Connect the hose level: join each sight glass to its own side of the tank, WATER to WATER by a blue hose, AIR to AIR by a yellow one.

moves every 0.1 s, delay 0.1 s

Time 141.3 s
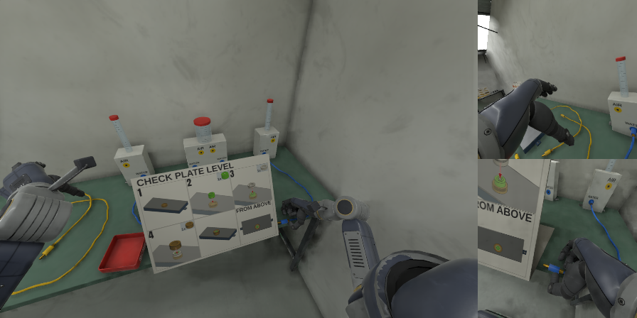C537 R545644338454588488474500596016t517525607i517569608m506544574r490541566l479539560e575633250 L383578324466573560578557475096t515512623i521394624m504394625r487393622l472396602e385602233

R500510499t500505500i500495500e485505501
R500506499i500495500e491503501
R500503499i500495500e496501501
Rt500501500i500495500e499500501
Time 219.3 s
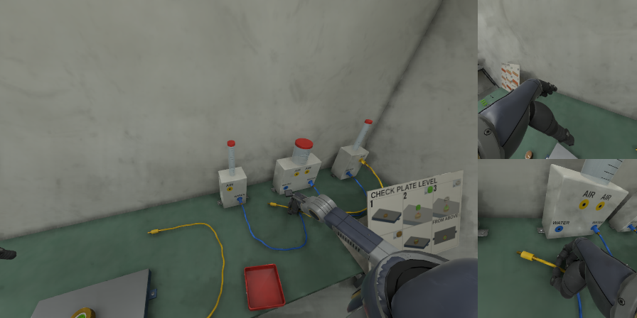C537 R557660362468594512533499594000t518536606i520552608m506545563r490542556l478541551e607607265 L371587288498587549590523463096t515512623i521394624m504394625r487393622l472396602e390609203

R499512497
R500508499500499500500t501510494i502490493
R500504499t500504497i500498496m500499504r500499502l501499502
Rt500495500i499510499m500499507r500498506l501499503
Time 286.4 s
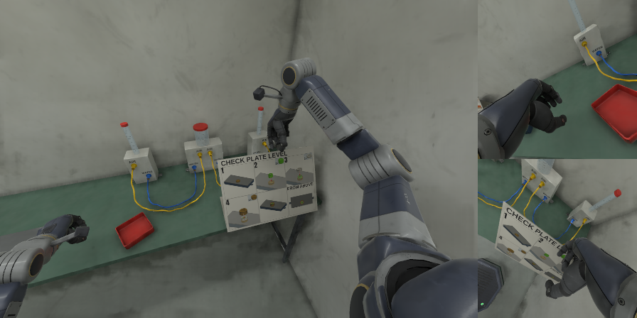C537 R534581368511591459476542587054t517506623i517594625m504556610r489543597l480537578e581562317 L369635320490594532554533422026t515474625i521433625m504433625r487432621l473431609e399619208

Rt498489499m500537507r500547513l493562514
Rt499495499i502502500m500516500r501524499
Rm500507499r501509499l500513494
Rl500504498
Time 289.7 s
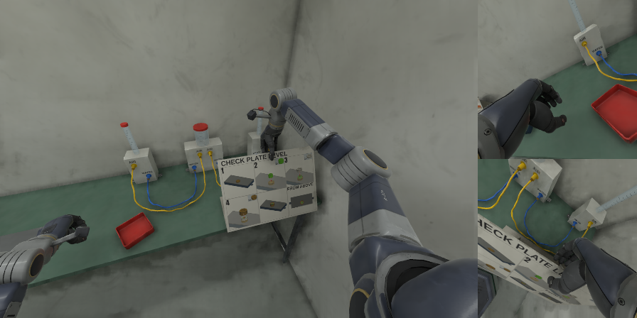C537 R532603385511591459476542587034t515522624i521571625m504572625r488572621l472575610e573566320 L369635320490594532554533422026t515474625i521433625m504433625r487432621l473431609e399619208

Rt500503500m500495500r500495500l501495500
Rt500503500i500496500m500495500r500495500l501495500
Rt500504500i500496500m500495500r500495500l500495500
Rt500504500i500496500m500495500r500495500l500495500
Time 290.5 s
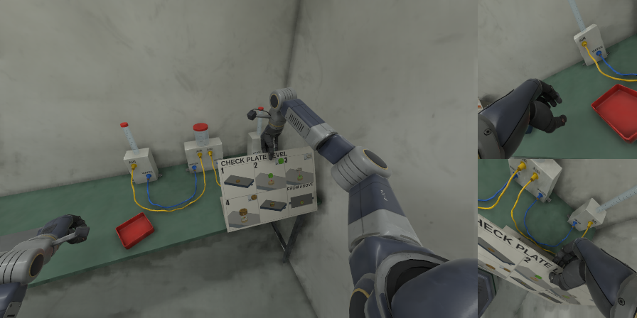C537 R532603385511591459476542587015t515531624i521562625m504559625r488560622l472562610e573566320 L369635320490594532554533422026t515474625i521433625m504433625r487432621l473431609e399619208

Rt500504500i500496500m500495500r500495500l500494500
Rt500504500i500496500m500495500r500495500l500495500
Rt500504500i500496500m500496500r500496500
Rt500499500i500495500
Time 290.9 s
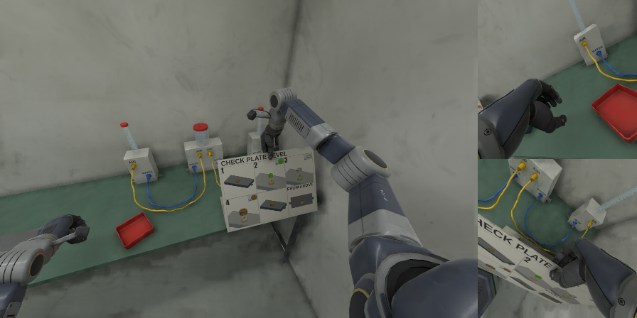C537 R532603385511591459476542587005t515535624i521557625m504553626r488553622l472555610e573566320 L369635320490594532554533422026t515474625i521433625m504433625r487432621l473431609e399619208

Ri500495500
Rt500509498i500497499m500497499r500496500l500496500
Rt502525490i499491495m500493496
Rt505537481i499485491m501490494r501494497
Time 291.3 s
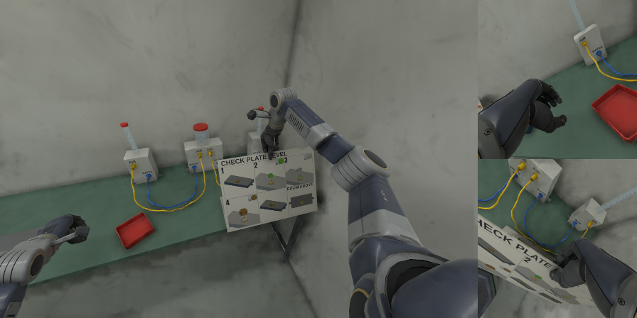C537 R532603386511591459476542587002t515534625i521552625m504551626r488551622l472553610e573566320 L369635320490594532554533422026t515474625i521433625m504433625r487432621l473431609e399619208

Rt506540478i499483491m501488493r501492496l502497499
Rt505538479l502496498
Ri501483491
R500499498l501498499
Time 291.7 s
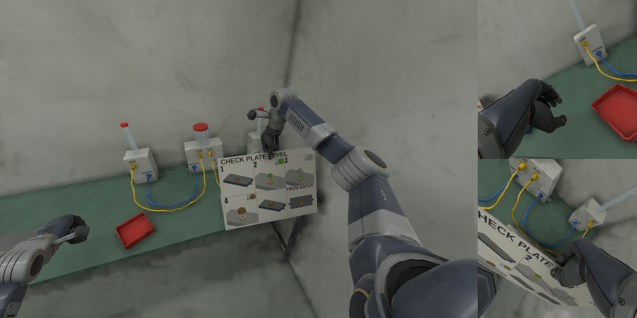C537 R532603385511590459476543587000t515539624i519550624m507550625r487550622l472550610e573566320 L369635320489594532554533422026t515474625i521433625m504433625r487432621l473431609e399619208

R501497494501500500500m498488493r502492496
R503495489501499499500
R505491483500498499500
R506486478500497500500
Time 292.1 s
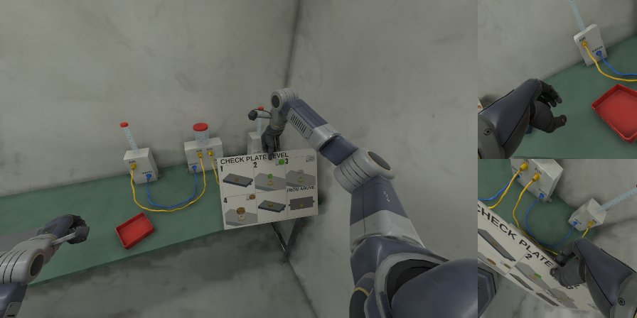C537 R532602384511591459475542587000t516539624i522551624m507550625r487549622l472549609e576567319 L369635320490594532554533422026t515474625i521433625m504433625r487432621l473431609e399619208

R504483478500497500500
R500483480500497500500
R489488478500497499500e503495499
R477494474499497499500e498498501
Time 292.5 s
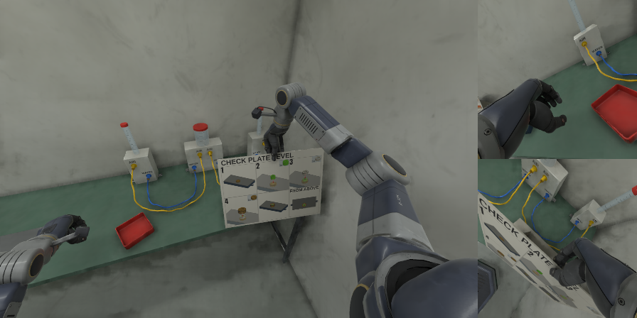C537 R534596374513591460471542586000t517539624i522552624m507550625r487546621l473548609e581567317 L369635320489594532554533422026t515474625i521433625m504433625r487432621l473431609e399619208

R470497474499498500500e492502504
R469498476500498500500e491503504
R470499480500498500500e487501506
R471499485e484500507
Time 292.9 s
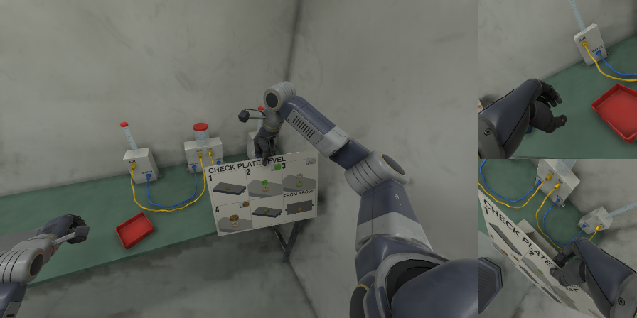C537 R522594364515591461468542585000t518539624i522552624m507549625r487545620l473548609e580567317 L369635320490594532554533422026t515474625i521433625m504433625r487432621l473431609e399619208

R472499489e481499508
R472499492499499500500e480496508
R472498492t502537479m498488493r501497499
R472498492
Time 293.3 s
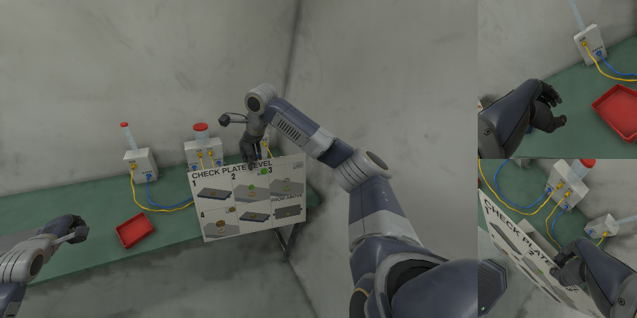C537 R509594359516591461467542584000t518539624i522552624m507549625r487545620l473548609e573566320 L369635320489594532554533422026t515474625i521433625m504433625r487432621l473431609e399619208

R472498492
R472499492
R472499492500499500500
R472499492
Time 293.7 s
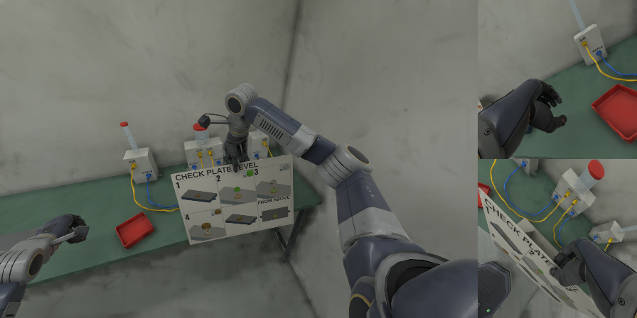C537 R496594356516591461466542584000t517539624i522552624m505549625r488545621l473548609e564565323 L369634320489594532554533422026t515474625i521433625m504433625r487432621l473431609e399619208

R473499492e478495503
R473499492e479494502
R472498492
R474500493t501537479m500490494
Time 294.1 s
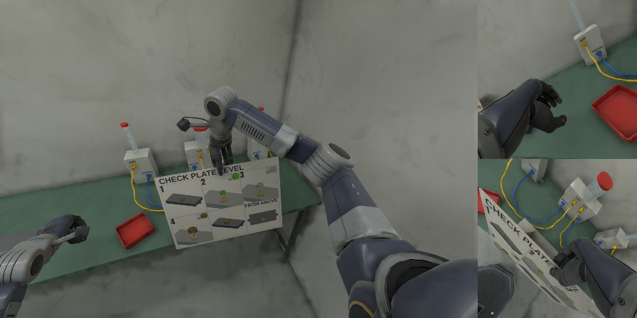C537 R484595352516591461466543584000t517539624i522552624m505549625r488545621l473548609e554564324 L369635320490594532554533422026t515474625i521433625m504433625r487432621l473431609e399619208

R482505498
R490510503
R494511510
R495510516
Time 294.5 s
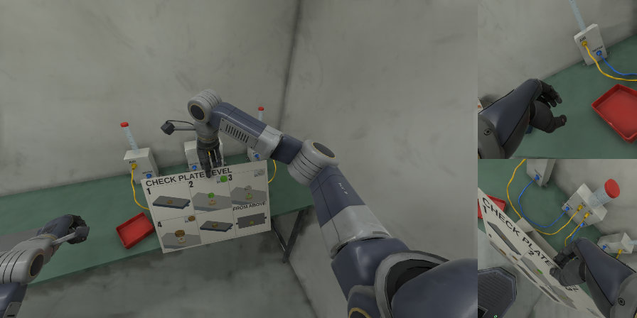C537 R475597352516590461466543584000t517539624i522551624m505549625r487546621l473548609e546564325 L369635320490594532554533422026t515474625i521433625m504433625r487432621l473431609e399619208

R495509517
R495508515501499500500t501537479m500488493r502494497
R497506510
R499504505m501489494
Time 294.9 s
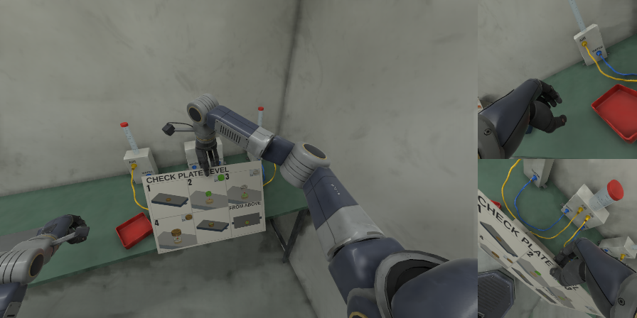C537 R472601359516591461465543583000t517539624i522551624m504549625r487547622l473548609e541565324 L369635320490594532554533422026t515474625i521433625m504433625r487432621l473431609e399619208

R501503502t501537479m502492495
hold
hold
hold
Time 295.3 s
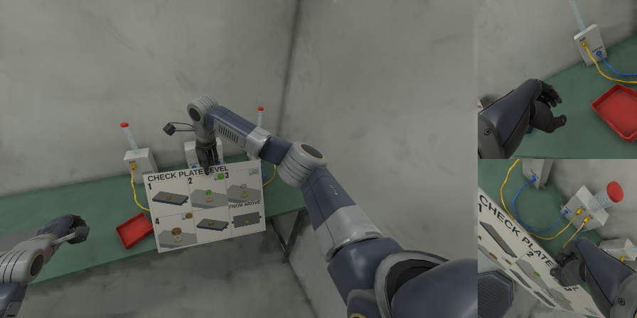C537 R471602361516591461465542584000t516539624i522551624m502549625r488547622l473548609e540565325 L369635320489594532554533422026t515474625i521433625m504433625r487432621l473431609e399619208

R501499500500500500500
hold
R500500499
hold
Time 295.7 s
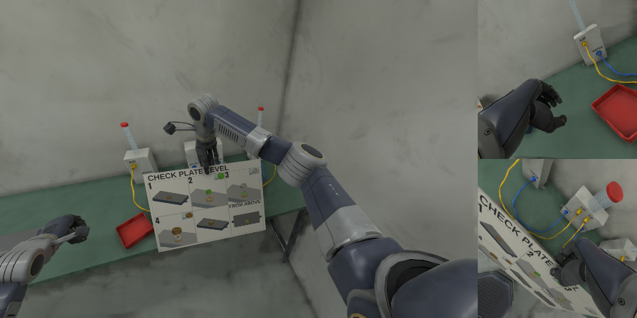C537 R471602362516591461465542583000t516539624i522551624m502549625r488547622l473548609e540565324 L369635320490594532554533422026t515474625i521433625m504433625r487432621l473431609e399619208

hold
R501499499
Rt500537479m503491495r501493496
hold
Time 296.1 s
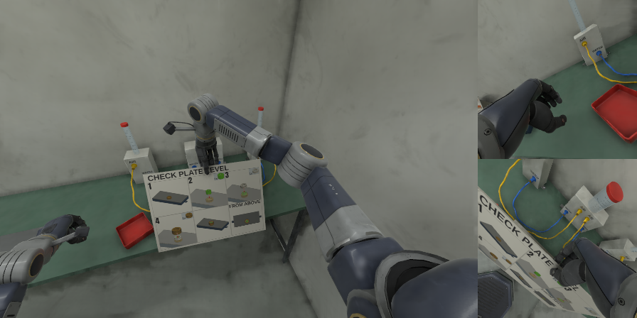C537 R471602361516591461465542583000t516539624i522551624m502549625r488547622l473548609e540565324 L369635320490594532554533422026t515474625i521433625m504433625r487432621l473431609e399619208

hold
R501499499500500500500
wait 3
Rt499529486i498486494m500492496r502495497
Rt499510496i499495498m500497498r501498499
Rt500499500i500501500m500501500r500501500l500501500
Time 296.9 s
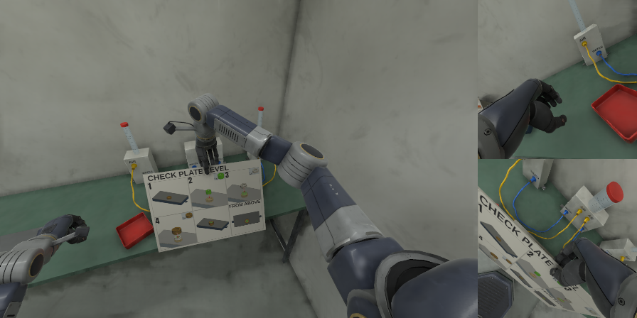C537 R471602361516591461464542583000t516539624i521552624m504550625r488547622l473548609e540565324 L369635320490594532554533422026t515474625i521433625m504433625r487432621l473431609e399619208

Rt500498500i501502500m500502500r499502500l500502500
Rt500498500i501503500m500503500r499504500l500504500
Rt500497500i500504500m501504500r500504500l499505500
Rt499489500i500513501m501513500r500515500l499519501
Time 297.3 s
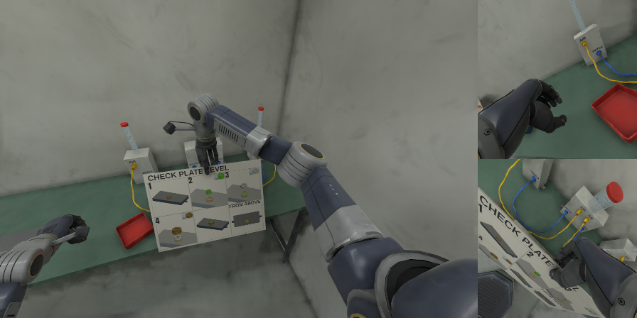C537 R471602361516591461465542583003t517535624i522554624m504552625r487550622l473551609e540565324 L369635320490594532554533422026t515474625i521433625m504433625r487432621l473431609e399619208

Rt499490500i499511501m500514500l499517501
Rt499494500r501509499
Ri499503500r500506500l501504499
hold
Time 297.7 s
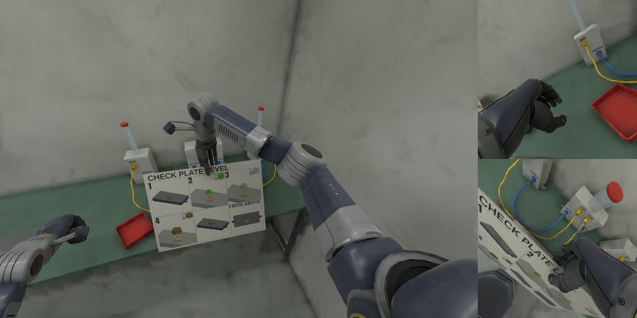C537 R471602361516591461465542583025t515526624i521566625m504566625r488564621l472568610e540565324 L369635320490594532554533422026t515474625i521433625m504433625r487432621l473431609e399619208

Ri500501500l500501500
hold
R500498500r500501500
R499496501
R498488503
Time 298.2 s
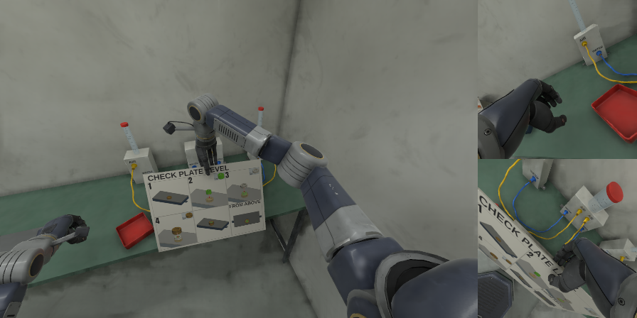C537 R471601362516591461465542583026t515526624i521567625m504567625r487567621l472570609e540565324 L369635320490594532554533422026t515474625i521433625m504433625r487432621l473431609e399619208

R499481504
R502478497
R504479488
R507480481
